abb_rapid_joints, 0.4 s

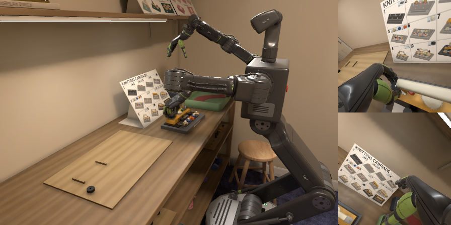R joints 114 35 -77 82 -102 93 -135, 563 -180 384, 0 0 -100, 100 0 0, 96, tips 15 -12 123, 21 106 124, 4 106 125, -13 107 122, -28 104 102. L joints 96 20 -108 109 55 -88 134, 492 49 79, 11 -17 -98, -80 -60 1, 18, tips 16 -30 124, 24 -63 124, 6 -65 125, -10 -40 61, -21 -40 56. Torso joints 368. Base. Camera -41 1133 574, 42 -83 -37, -89 -45 -1
T_ROB_R: MoveAbsJ [113.7,35.3,-77.5,81.7,-101.5,93.0,-135.0], vmax, fine, tool0;
T_ROB_R: g_MoveTo 96.0;
T_ROB_R: Set_thumb [15.0,-12.0,123.1];
T_ROB_R: Set_index [21.1,105.6,124.2];
T_ROB_R: Set_middle [4.0,106.3,125.3];
T_ROB_R: Set_ring [-12.5,106.7,121.6];
T_ROB_R: Set_little [-28.1,104.4,102.2];
T_ROB_L: MoveAbsJ [96.1,20.3,-107.8,108.9,54.8,-88.3,134.5], vmax, fine, tool0;
T_ROB_L: g_MoveTo 18.4;
T_ROB_L: Set_thumb [16.2,-30.4,123.8];
T_ROB_L: Set_index [23.9,-62.8,124.3];
T_ROB_L: Set_middle [6.2,-64.8,124.6];
T_ROB_L: Set_ring [-9.5,-40.3,61.3];
T_ROB_L: Set_little [-20.7,-39.6,55.6];
Set_torso [368.2];
Set_base [0.0,0.0,0.0];

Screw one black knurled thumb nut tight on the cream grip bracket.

T_ROB_R: MoveAbsJ [113.5,35.3,-77.5,81.8,-101.6,92.9,-135.0], vmax, fine, tool0;
T_ROB_R: Set_thumb [14.9,-12.0,123.1];
T_ROB_L: MoveAbsJ [98.9,35.2,-112.3,112.2,52.8,-51.3,88.9], vmax, fine, tool0;
T_ROB_L: g_MoveTo 4.1;
T_ROB_L: Set_thumb [15.6,-41.1,120.9];
T_ROB_L: Set_index [23.0,-59.9,123.4];
T_ROB_L: Set_middle [6.3,-59.8,122.7];
T_ROB_L: Set_ring [-9.4,-40.2,57.6];
T_ROB_L: Set_little [-21.0,-40.6,52.2];
Set_torso [369.5];
Set_base [0.0,0.1,0.0];
